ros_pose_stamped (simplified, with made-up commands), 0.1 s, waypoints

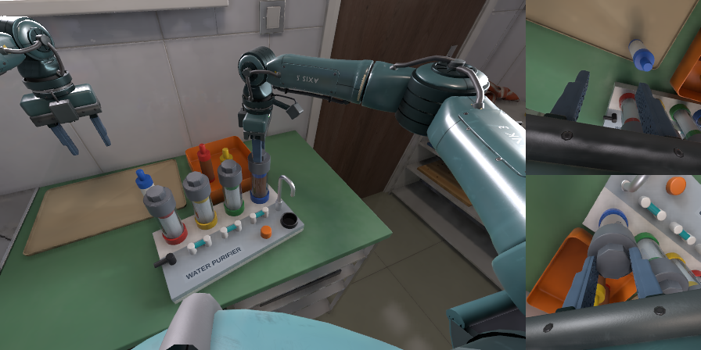R 559 -126 1009, 0 0 -100, -91 41 0, 36. L 613 256 1064, 0 0 -100, 31 -95 0, 54. Base. Camera 110 -21 1359, 71 -18 -68, -25 -97 0
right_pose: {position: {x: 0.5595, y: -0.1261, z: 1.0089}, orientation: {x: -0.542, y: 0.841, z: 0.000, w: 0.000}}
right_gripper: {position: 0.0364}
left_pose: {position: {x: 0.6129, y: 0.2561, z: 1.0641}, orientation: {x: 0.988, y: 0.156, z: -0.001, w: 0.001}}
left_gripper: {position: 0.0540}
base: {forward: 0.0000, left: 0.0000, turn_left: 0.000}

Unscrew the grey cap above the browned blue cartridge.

right_pose: {position: {x: 0.5598, y: -0.1260, z: 1.0084}, orientation: {x: -0.796, y: 0.605, z: 0.003, w: 0.004}}
right_gripper: {position: 0.0000}
left_pose: {position: {x: 0.6122, y: 0.2561, z: 1.0643}, orientation: {x: 0.987, y: 0.158, z: 0.003, w: 0.003}}
base: {forward: -0.0005, left: -0.0003, turn_left: 0.000}
